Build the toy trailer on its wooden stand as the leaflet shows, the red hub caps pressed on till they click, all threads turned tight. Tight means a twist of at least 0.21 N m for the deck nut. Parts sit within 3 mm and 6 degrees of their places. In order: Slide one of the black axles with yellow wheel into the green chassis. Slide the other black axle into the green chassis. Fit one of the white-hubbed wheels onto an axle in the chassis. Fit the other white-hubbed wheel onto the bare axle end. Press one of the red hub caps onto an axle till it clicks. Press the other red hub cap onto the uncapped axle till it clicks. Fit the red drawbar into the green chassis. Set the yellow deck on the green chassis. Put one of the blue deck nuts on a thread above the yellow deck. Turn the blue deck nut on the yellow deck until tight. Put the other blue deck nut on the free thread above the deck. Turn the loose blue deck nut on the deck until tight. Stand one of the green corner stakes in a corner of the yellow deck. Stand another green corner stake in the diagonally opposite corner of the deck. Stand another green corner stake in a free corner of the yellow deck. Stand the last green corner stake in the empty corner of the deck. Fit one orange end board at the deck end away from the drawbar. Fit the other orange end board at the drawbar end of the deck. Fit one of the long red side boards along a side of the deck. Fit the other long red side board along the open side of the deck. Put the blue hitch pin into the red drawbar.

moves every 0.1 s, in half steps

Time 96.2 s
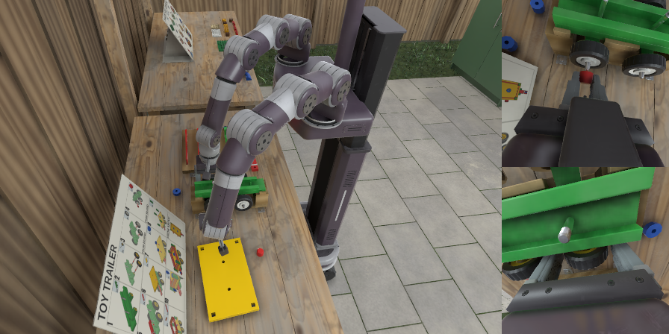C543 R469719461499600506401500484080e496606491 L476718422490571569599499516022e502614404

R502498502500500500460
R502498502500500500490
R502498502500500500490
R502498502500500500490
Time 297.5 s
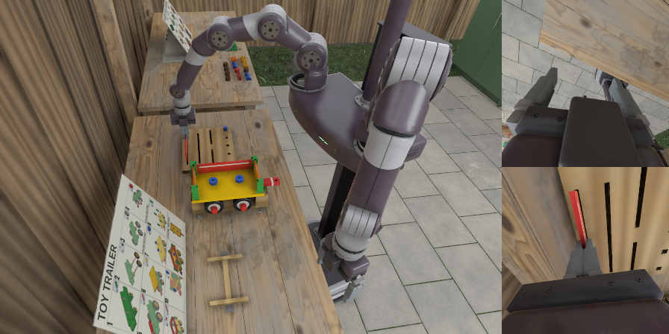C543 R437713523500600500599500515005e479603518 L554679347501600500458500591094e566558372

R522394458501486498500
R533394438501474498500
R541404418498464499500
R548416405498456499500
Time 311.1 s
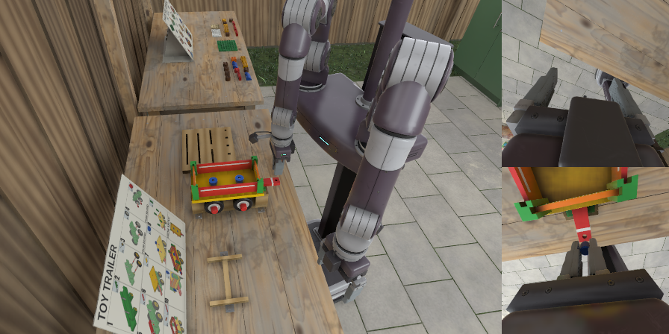C543 R528696455500600501483499599016e533570467 L554680347501600500458500591094e566558372

hold
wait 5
R501500503
hold
hold
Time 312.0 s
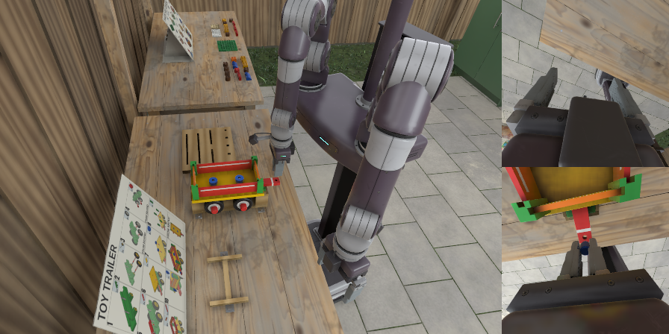C543 R528697455500600501483499599016e533571467 L555680347501600501458500591094e566558372

hold
R503502504499500506500e517506516 Le501500498
R503508504498500512500e534516534 Le501498498
R502510501495500518500e544524550 Le502500496
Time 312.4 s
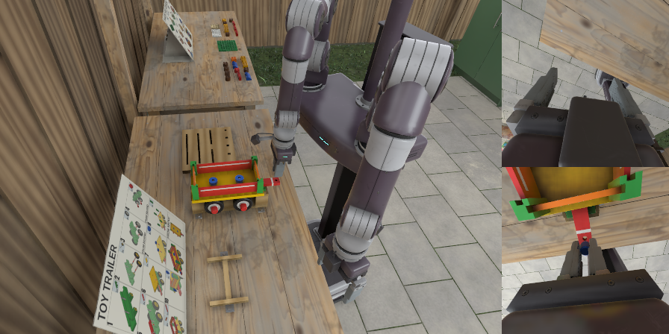C543 R528698455495600500483499599016e536573470 L554680346500600501458500591094e566558372

R500512500496500516500e537528546 Le499502497
R499514502498500512500e525528534 Le498500499
R499516502e511524513
R500516500e504518502 Le499502502
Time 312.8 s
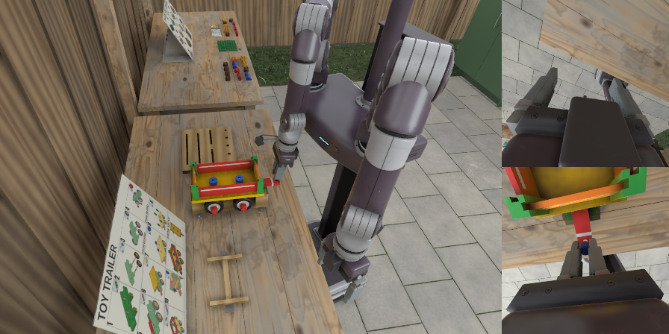C543 R528701455487599499483499599016e541578477 L555679347500600500458500591094e566558372

R501512503e498512495
R501504503
hold
hold
R501506503
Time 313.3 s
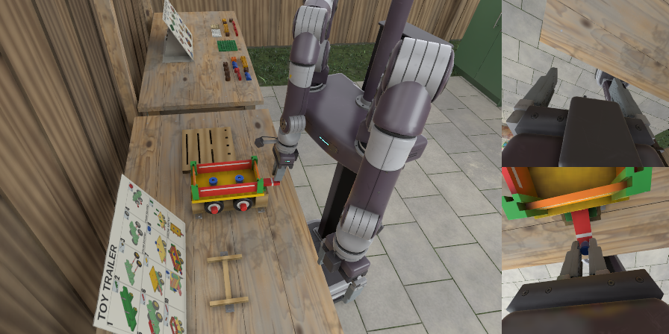C543 R528703455487599499483499599016e541579476 L555680347500600500458500591094e566558372

R501514503
R501516503
R501518503
R499520502
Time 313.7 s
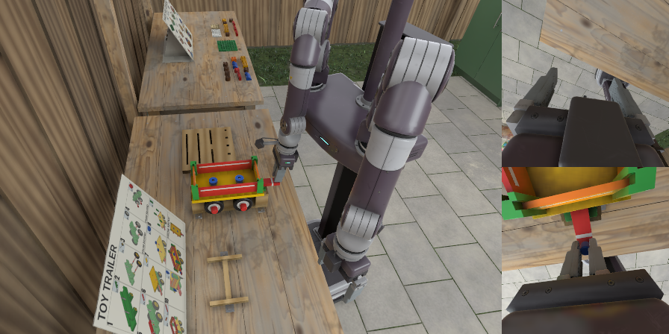C543 R528704455487599499483499599016e541581476 L555679347500600500458500591094e566558372

R501520503
R501516503
hold
hold
hold
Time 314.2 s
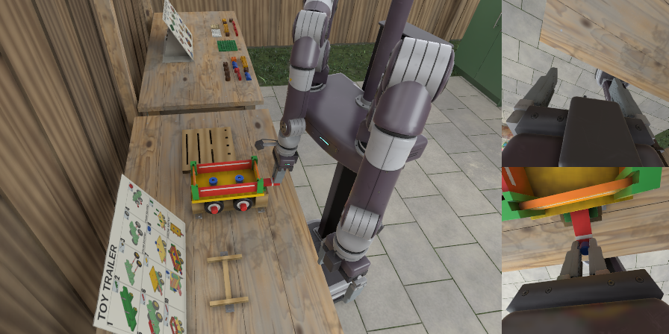C543 R528705455487599499484499599016e541582476 L555680347500600500458500591094e566558372

R501502503e497500489 Le500502500
R501494503500500500500e497490492
R501492503e499492493 Le501498498
R501494503
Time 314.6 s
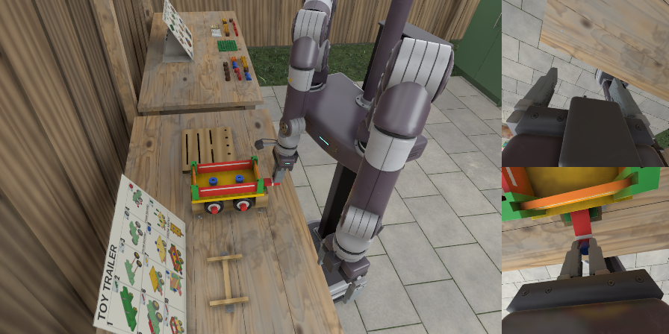C543 R528705455487599499484499599016e541581474 L554680346501600501458500591094e566558371

hold
hold
hold
R501500503
R501502503500500500520
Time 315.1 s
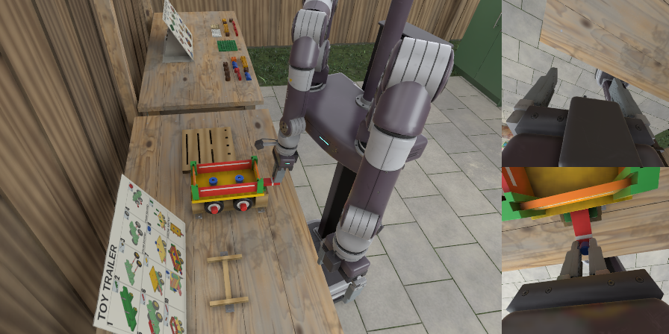C543 R528705455487599499484499599016e541581474 L554679347501600500458500591094e566558372

R501502503
hold
hold
hold
hold
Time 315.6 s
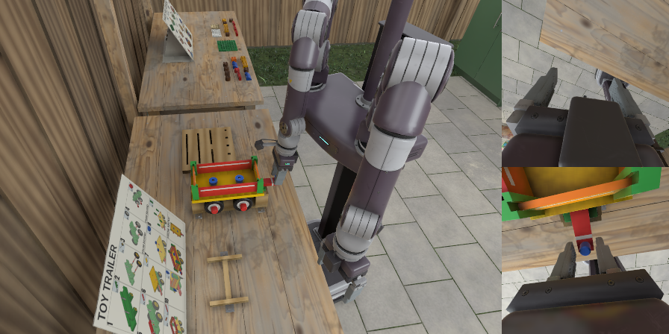C543 R528705455487599499483499599036e541581474 L555680347501600500458500591094e566558372

R501498503500500491500
R501496503503500481500
R499496502503500481500
R499498502503500486500
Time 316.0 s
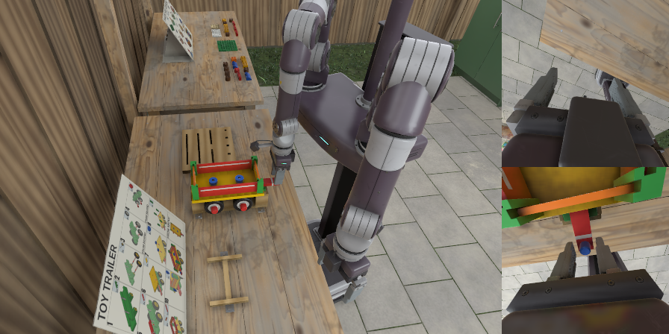C543 R528705455497600501483499599036e534579465 L555680347500600500458500591094e566558372

hold
R503500504499500497500
hold
hold
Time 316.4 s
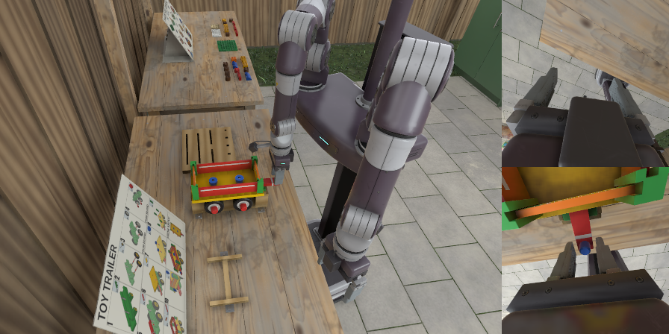C543 R528705455500600501483499599036e531578462 L555679347500600500458500591094e566557372

hold
R499498502500500500464
hold
hold
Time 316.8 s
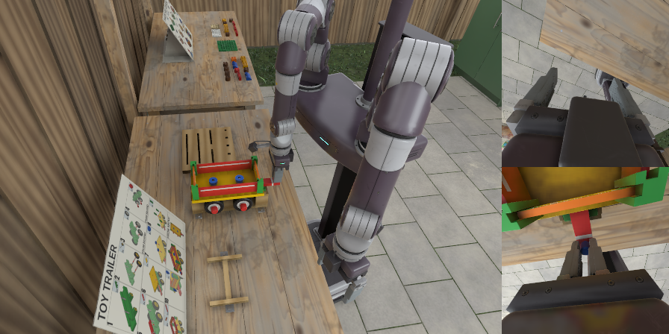C543 R528704455501600501483499599016e531578462 L554680346501600501458500591094e566558372

hold
R501500503
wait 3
R501502503
R501506503
R501510503
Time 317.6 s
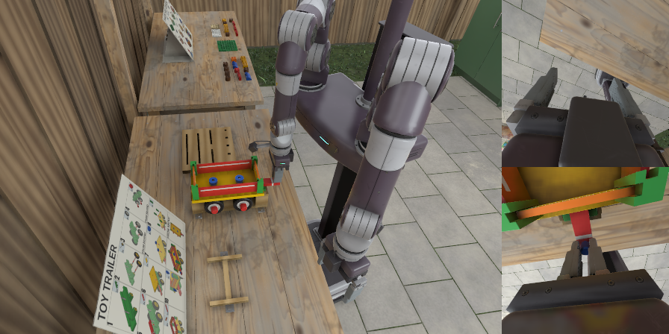C543 R528705455500600501483499599016e531578462 L555679347500600500458500591094e566558372

R501514503
R501518503
R501522503
hold
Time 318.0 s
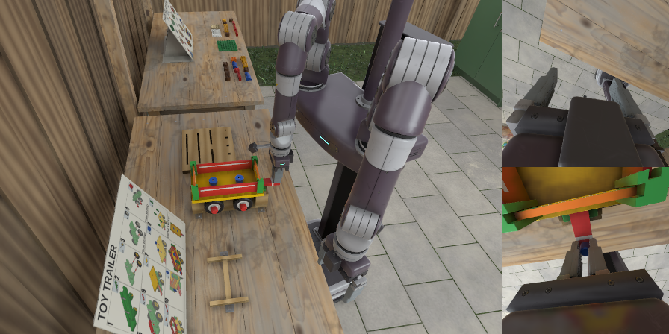C543 R528705455500600501483500599017e531579463 L555680347500600500458500591094e566558371

hold
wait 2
R503508504
R501500503
R501494503
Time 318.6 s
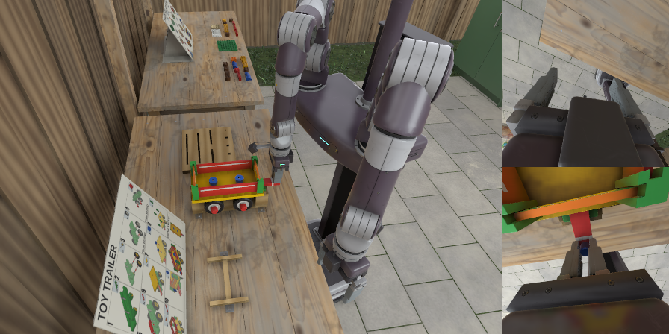C543 R528705455501600501483499599016e531579462 L554680347501600501458500591094e566558372

R501492503
R501492503
hold
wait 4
R503494504
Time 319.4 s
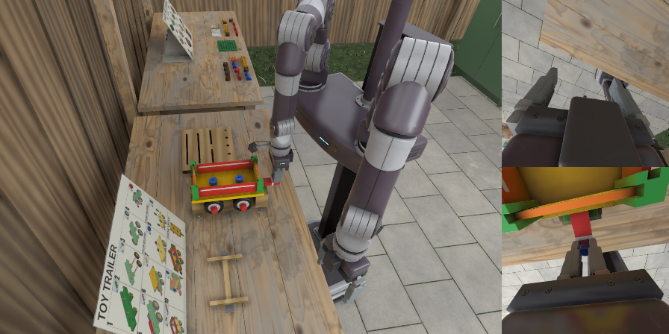C543 R527705455501600501483499599016e531578462 L554679347501600501458500591094e566557372

hold
R503494504
hold
hold
hold
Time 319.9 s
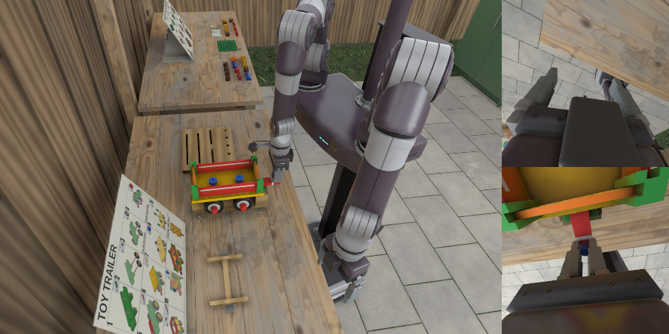C543 R527704455500600501483499599016e531578463 L554680347501600501458500591094e566557372

R503500504
R503502504500500500520
hold
R503500504
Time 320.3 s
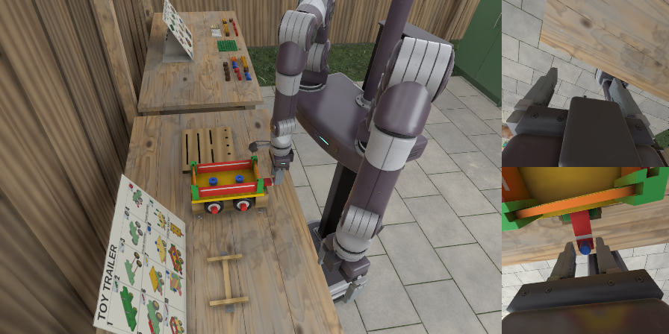C543 R528705455500600501483499599036e531578463 L555679347500600500458500591094e566557372

hold
hold
hold
hold
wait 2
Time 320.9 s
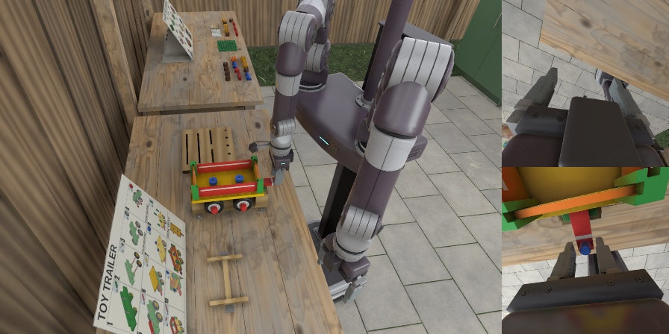C543 R528705455501600501483499599036e531579462 L555680347501600500458500591094e566558372

R499502502
hold
hold
hold
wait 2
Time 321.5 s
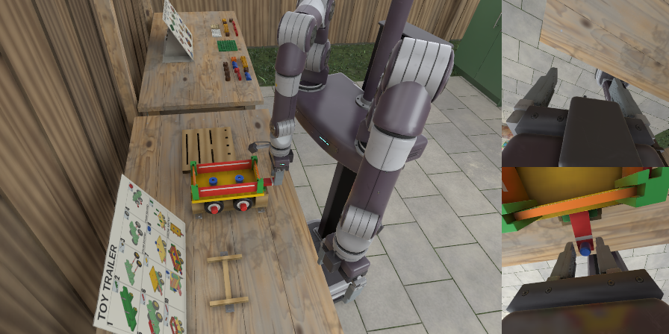C543 R528705455501600501483499599036e531579462 L554680347501600501458500591094e566558372

R501498503500500500464
hold
hold
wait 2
R502496501
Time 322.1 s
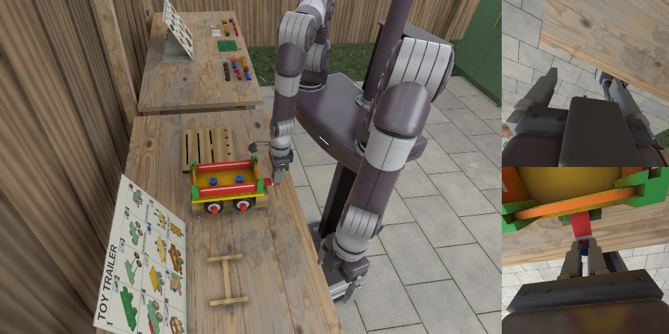C543 R528705455501600501483499599016e531579462 L554680347501600501458500591094e566558372

R502492501
R501492503
R501492503
hold
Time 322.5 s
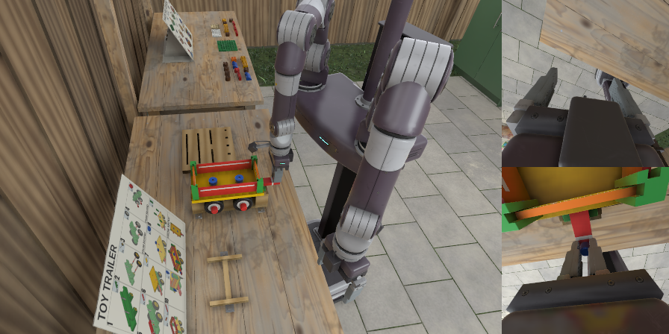C543 R527704455501600501483499599016e530578462 L554680347501600501458500591094e566558372

hold
hold
R503502504
R503508504
R501510503
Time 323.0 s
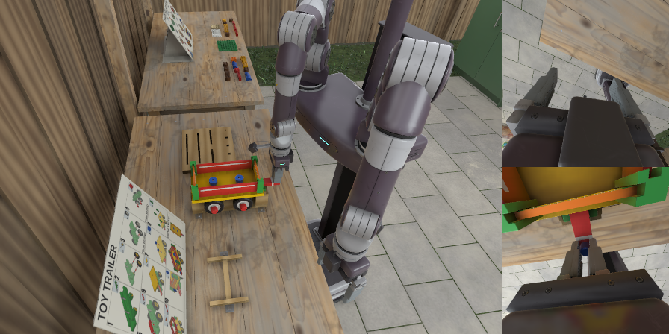C543 R528705455500600501483499599016e531579463 L554680347501600501458500591094e566557372

R501512503
hold
hold
R501504503
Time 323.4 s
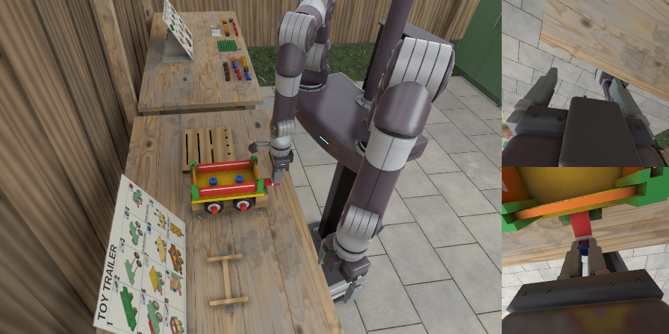C543 R528705455500600501483499599016e531579462 L555680347500600500458500591094e566558371

R501498503500500500520
hold
hold
hold
hold
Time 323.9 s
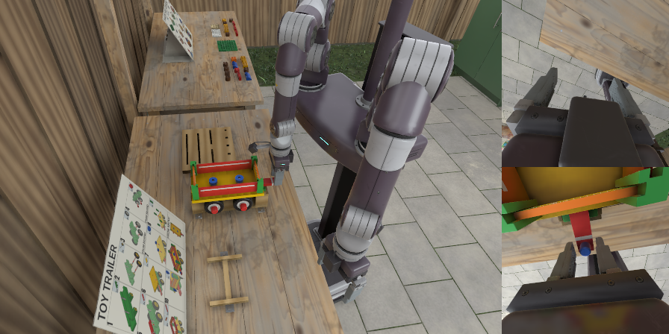C543 R528705455500600501483499599036e531579462 L555680347501600500458500591094e566558372

R501498503
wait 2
R501476503
R501452503504500502540
R497430505515504506540
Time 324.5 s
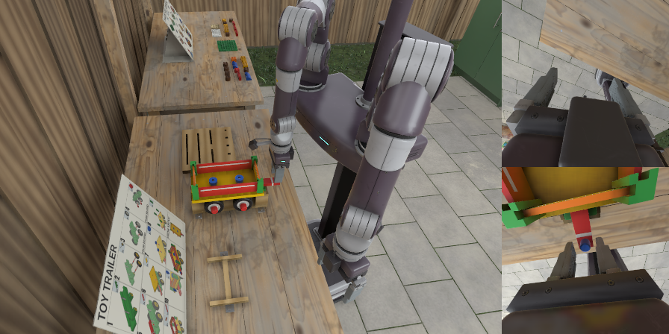C543 R527701455500600502483498599048e531574462 L554680347501600500458500591094e566558372

R493422512524514510540
R474424532515544510517
R451432551502576510500
R429444574494596508500
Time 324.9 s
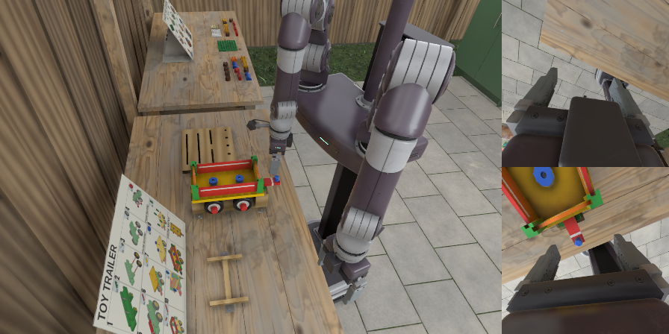C543 R524687459495599512505488599094e530560465 L555680346500600501458500591094e566558372

R422454588494602508500
R418464595494602508500
R420470596495600509500
R421472598495600509500
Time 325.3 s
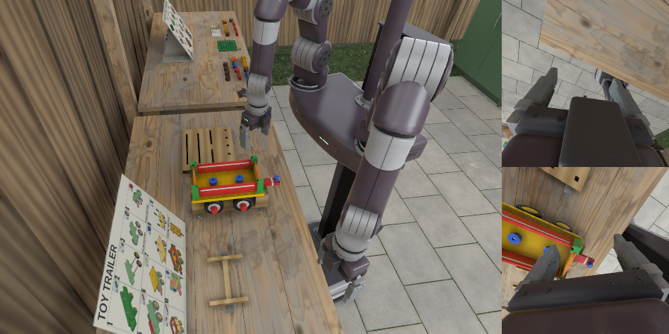C543 R508678476498600508569496572094e519553484 L554679347501600501458500591094e566558372

R422474601496600507500
R423478604494598506500
R423482607495598504500
R427484608496600503500
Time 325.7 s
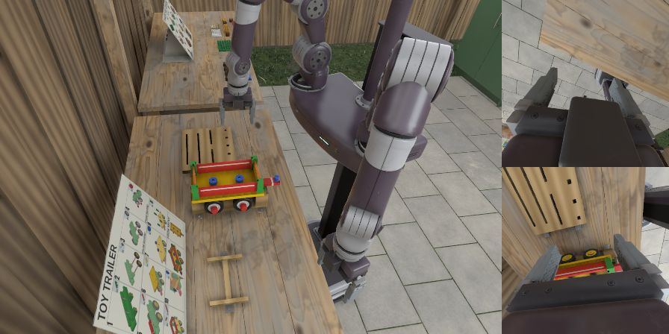C543 R492674496499600505599501510094e511550501 L554680347500600501458500591094e566558371

R429486612498602504500
R436494613498602504500
R438500612496600503500
R448512603497594501500
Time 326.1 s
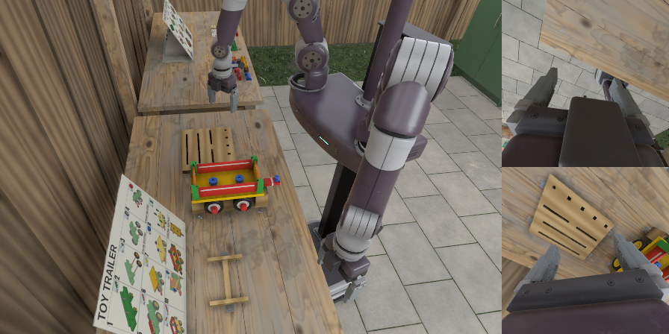C543 R476672520500600501576500435094e506552516 L554679347500600501458500591094e566558372

R458524589498584499500
R475528557500556500500
R490526528502526501500
R499516511
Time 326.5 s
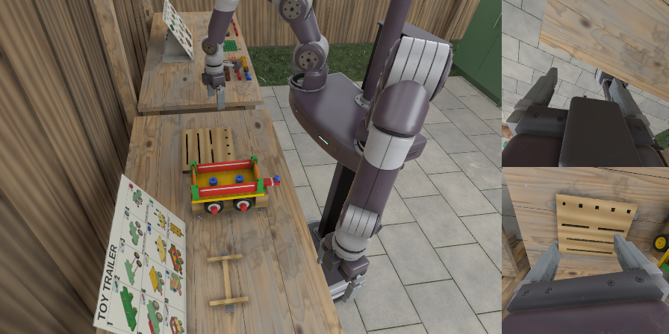C543 R470678533501600500543499410094e500559524 L554679347501600500458500591094e566558372

R503506504502502501500
hold
hold
hold
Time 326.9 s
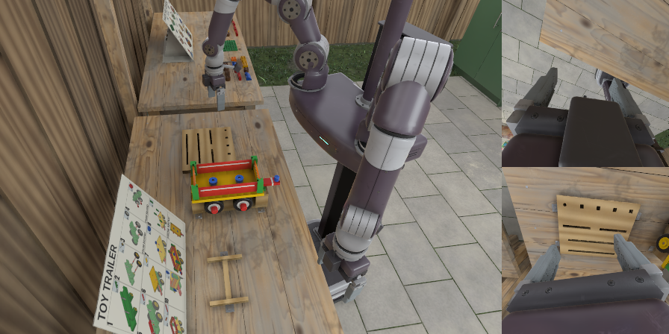C543 R470679533501600500542500409094e500559525 L554679347501600500458500591094e566558372

hold
hold
hold
hold
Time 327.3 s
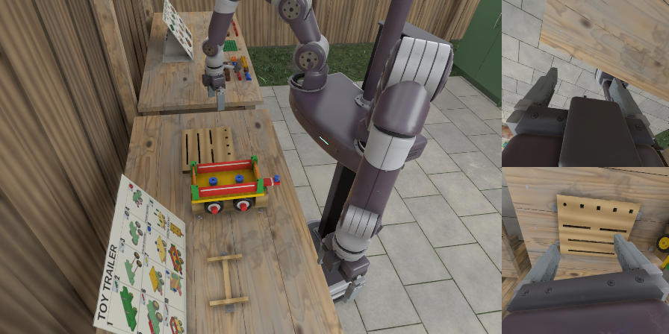C543 R470679533501600500542500409094e500559525 L554679347501600500458500591094e566558372

hold
hold
hold
hold
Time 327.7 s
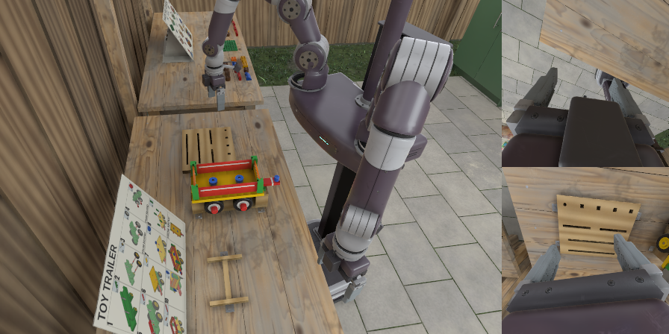C543 R470679533501600500542500409094e500559525 L554679347501600500458500591094e566558372

done
